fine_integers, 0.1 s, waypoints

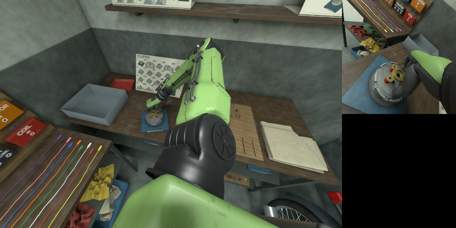R 389 -468 91, 1 2 -100, 87 49 2, 24, tips 16 20 107, 17 72 108, 6 45 62, -10 43 56. Base. Head -66 52. Camera 81 -69 706, 25 -56 -79, -91 -41 0
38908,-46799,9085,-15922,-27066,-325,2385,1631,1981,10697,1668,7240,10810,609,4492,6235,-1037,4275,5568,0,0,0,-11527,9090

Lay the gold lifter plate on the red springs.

38895,-46809,8727,-15922,-27066,-323,861,1682,2474,10555,1757,6724,10634,611,4496,6230,-1060,4197,5646,21,0,-9,-11461,9089
